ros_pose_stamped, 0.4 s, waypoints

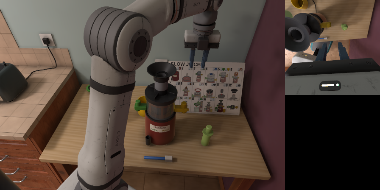R 558 -62 450, 0 0 -100, 43 -90 0, 31. Base. Camera -56 -226 816, 64 43 -64, 53 -85 -4
pose: {position: {x: 0.5584, y: -0.0625, z: 0.4504}, orientation: {x: -0.975, y: -0.223, z: 0.001, w: 0.000}}
gripper: {position: 0.0309}
base: {forward: 0.0000, left: 0.0000, turn_left: 0.000}

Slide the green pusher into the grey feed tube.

pose: {position: {x: 0.5778, y: -0.1386, z: 0.3481}, orientation: {x: -0.975, y: -0.223, z: -0.003, w: -0.002}}
gripper: {position: 0.0544}
